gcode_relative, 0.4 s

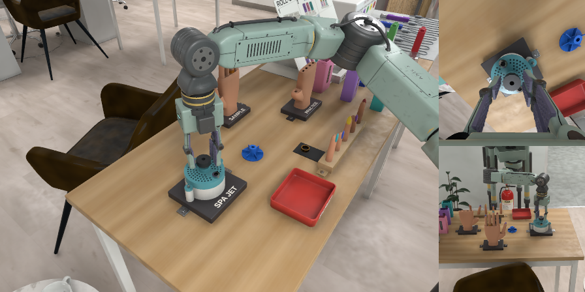R 737 56 109, 0 0 -100, -69 -73 0, 42. Base. Camera 462 513 579, 35 -69 -64, -90 -44 -3

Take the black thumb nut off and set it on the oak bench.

G91 G1 X-0.4 Y0.0 Z0.5 A0.0 B-0.1 C-47.9 S42.4
